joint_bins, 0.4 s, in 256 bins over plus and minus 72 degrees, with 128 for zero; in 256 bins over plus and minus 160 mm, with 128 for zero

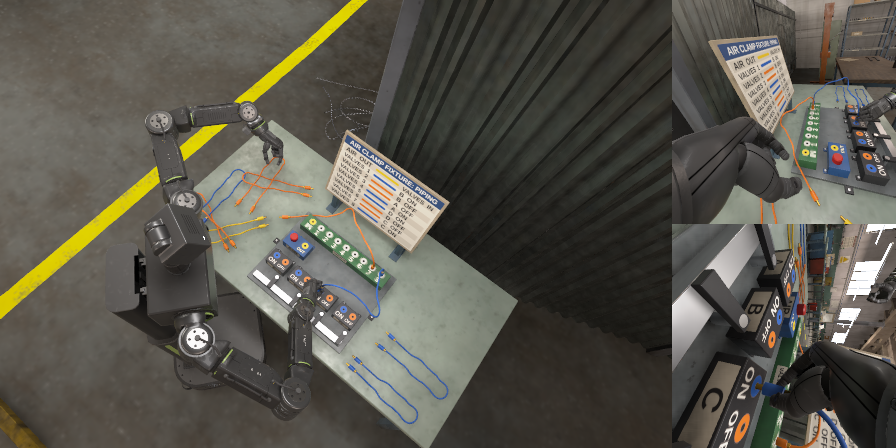R joints 76 44 -112 116 5 -22 11, 480 -31 78, 72 13 -68, -17 99 1, 2, tips 12 29 105, 13 49 106, 6 38 53, -9 36 47, -19 35 43. L joints 75 106 -76 104 137 -63 -16, 374 420 281, -15 -55 -82, -97 26 0, 14, tips 13 -20 105, 13 -58 106, 6 -36 62, -8 -34 55, -18 -33 50. Torso joints 812. Base. Camera 291 -458 1652, 17 39 -90, 97 -20 10

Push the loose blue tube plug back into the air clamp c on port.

119 129 133 126 118 129 129 0 128 130 126 128 126 125 128 128 128 128 128 128 128 128 128 128 128 128 128 128 128 128 45 128 128 128 128 128 128 128 128 128 128 128 128 128 128 128 128 128 128 128
